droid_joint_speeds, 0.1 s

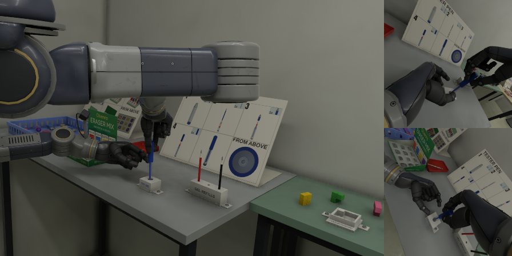R joints 28 93 -97 96 66 -52 44, 521 0 985, 3 2 -100, 82 57 4, 6, tips 16 36 125, 24 55 125, 7 58 125, -10 43 56, -22 42 51. L joints 71 24 -88 93 84 -30 19, 520 40 932, 12 -96 -25, -99 -12 0, 21, tips 15 -22 124, 15 -73 126, 6 -43 74, -10 -40 66, -21 -39 60. Torso joints 589. Base. Camera -91 -660 1248, 75 63 -22, 65 -75 8

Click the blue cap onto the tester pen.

[0.03, -0.01, 0.00, 0.01, 0.00, 0.01, -0.02, 1.00, 0.000, 0.000, 0.000, 0.000, 0.000, 0.000, 0.000, 0.000, 0.000, 0.000, 0.000, 0.000, 0.000, 0.000, 0.000, 0.00, 0.00, 0.00, 0.00, 0.00, 0.00, 0.00, 0.79, 0.000, 0.000, 0.000, 0.000, 0.000, 0.000, 0.000, 0.000, 0.000, 0.000, 0.000, 0.000, 0.000, 0.000, 0.000, 0.000, 0.000, 0.000, 0.00]
